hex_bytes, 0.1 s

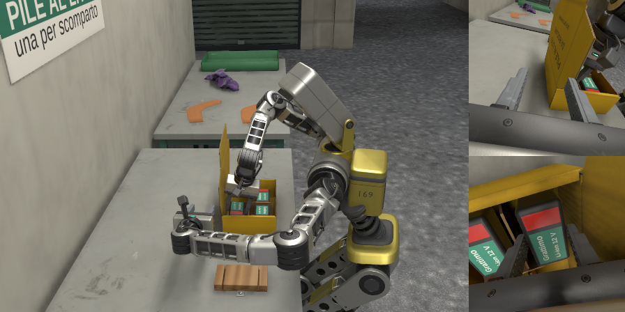R -21 866 1406, -20 96 17, -98 -21 5, 54. L -125 775 1259, 17 14 98, 98 0 -17, 52. Base. Camera 933, -2 43 90, 100 4 0

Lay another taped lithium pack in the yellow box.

8067F284B8058027F787A800800800800800800872800800800
